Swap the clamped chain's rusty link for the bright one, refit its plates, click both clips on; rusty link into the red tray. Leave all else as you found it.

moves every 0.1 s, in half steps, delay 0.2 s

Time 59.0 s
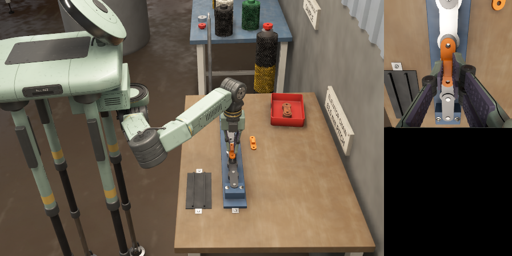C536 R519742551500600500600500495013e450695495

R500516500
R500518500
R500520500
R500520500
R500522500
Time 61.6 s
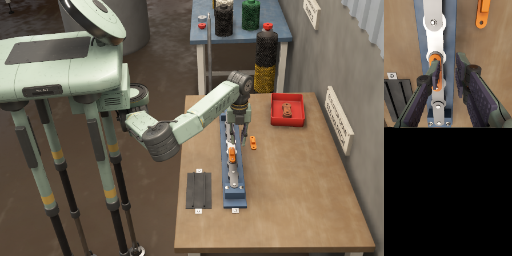C536 R529740564499600500600501495024e465691502

R560518577
R550530563
R535540544
R518540523
R507534509
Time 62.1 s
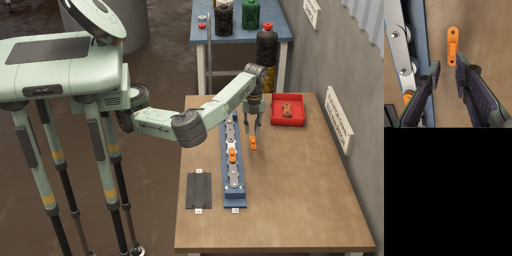C536 R543746581499600500600501495024e483692514

R502522502
hold
hold
hold
R498518498
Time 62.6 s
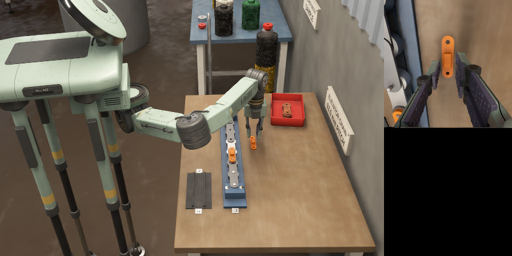C536 R544751582500600500600500495024e485694514

R498534498
R500538498
R500530500
R498518500
hold
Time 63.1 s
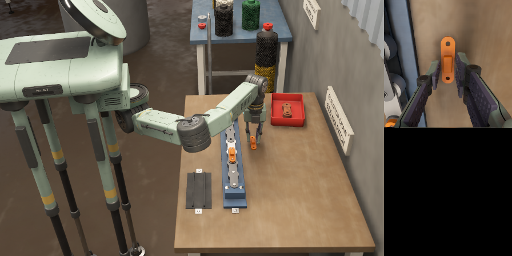C536 R544757582500600500600500495024e485697513

hold
hold
R502500500500500500476
hold
R500500500
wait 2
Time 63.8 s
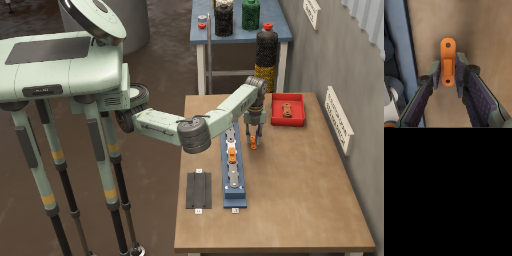C536 R544758582500600500600500495015e485697513

hold
hold
hold
R500494500
R500482500
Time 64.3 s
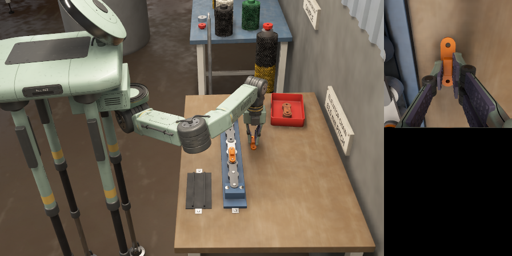C536 R544758582500600500600500495013e485697513

R496460499
R488440500
R465432502
R435434503
R415452502
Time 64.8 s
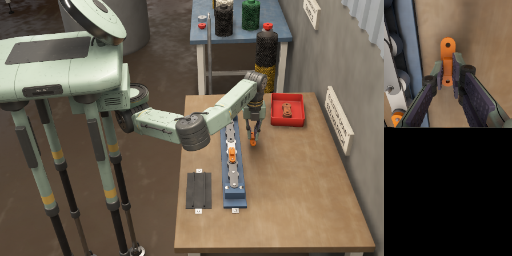C536 R542749582500600500600500495013e482692513

R415476502
R431498503
R455510503
R475512502
hold
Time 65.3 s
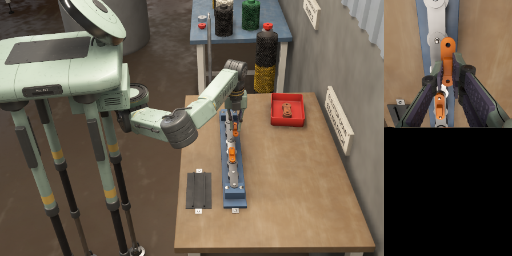C536 R523741582501600500600499495013e472688507

hold
R500502500
hold
R500504500
R500506500
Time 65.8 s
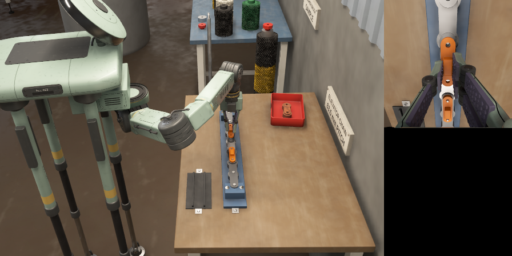C536 R521742583500600500600500495013e472688507

R500510500
R500514500
R500518500
R502518500
R500518500
